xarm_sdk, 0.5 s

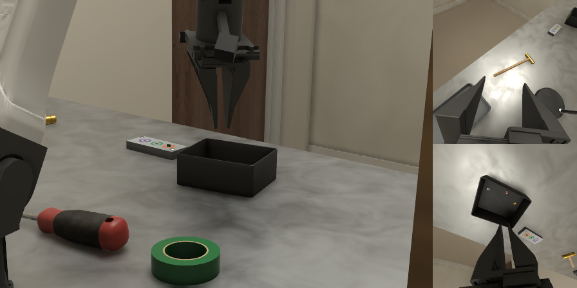R 442 -213 74, 6 11 -99, -83 56 1, 13. L 369 315 118, 58 -50 -65, -72 -68 -12, 75. Camera -179 -813 291, 69 67 -28, 70 -71 2
right.set_servo_cartesian([441.7, -213.5, 74.1, 179.6, 7.1, -124.3])
right.set_gripper_position(144)
left.set_servo_cartesian([368.8, 315.0, 118.0, -169.9, -48.9, -54.2])
left.set_gripper_position(850)

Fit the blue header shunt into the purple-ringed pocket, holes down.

right.set_servo_cartesian([428.6, -247.0, 70.5, 178.6, 6.0, -88.7])
right.set_gripper_position(146)
left.set_servo_cartesian([368.8, 314.9, 118.0, -169.9, -48.9, -54.2])
